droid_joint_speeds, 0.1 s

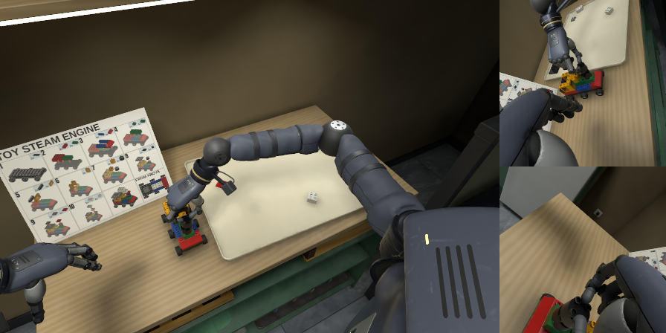R joints 88 51 -88 93 102 -51 -20, 587 -167 120, 3 6 -100, 54 84 6, 8, tips 18 31 107, 18 62 109, 6 45 63, -10 43 56, -22 42 51. L joints 87 23 -53 56 101 -100 -57, 615 132 254, 0 0 -100, 8 100 0, 96, tips 15 12 123, 21 -106 124, 4 -106 125, -13 -107 122, -28 -104 102. Torso joints 635. Base. Camera 216 192 818, 32 -63 -71, -89 -46 2

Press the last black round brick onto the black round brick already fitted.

[-0.01, -0.02, 0.00, 0.00, -0.03, 0.04, 0.02, 1.00, -0.003, -0.019, 0.012, -0.001, 0.014, 0.008, 0.000, 0.000, 0.000, 0.000, 0.000, 0.000, 0.000, 0.000, 0.000, 0.00, 0.00, 0.00, -0.01, 0.00, 0.00, -0.01, 0.00, 0.000, 0.000, 0.000, 0.000, 0.000, 0.000, 0.000, 0.000, 0.000, 0.000, 0.000, 0.000, 0.000, 0.000, 0.000, 0.000, 0.000, 0.000, 0.00]
